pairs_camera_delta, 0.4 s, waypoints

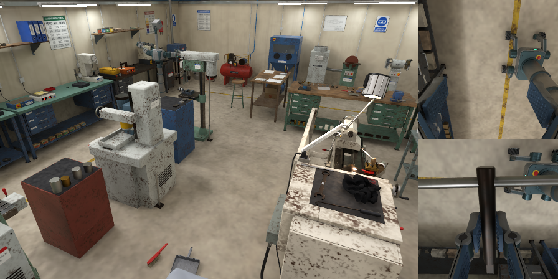R -692 -1666 5687, 1 89 45, -37 42 -83, 18. L -1222 -1829 5800, 1 89 45, 90 19 -39, 96. Base. Camera 1443, 0 -89 -46

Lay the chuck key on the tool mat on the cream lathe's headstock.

R: position x=-1 y=-1 z=+1 rotation rx=+0.0 ry=+0.0 rz=-0.1 grip=-18 | L: position x=-1 y=+0 z=+1 rotation rx=+0.0 ry=+0.0 rz=-0.1 | base forward=+25 left=-34 turn_left=+0.1
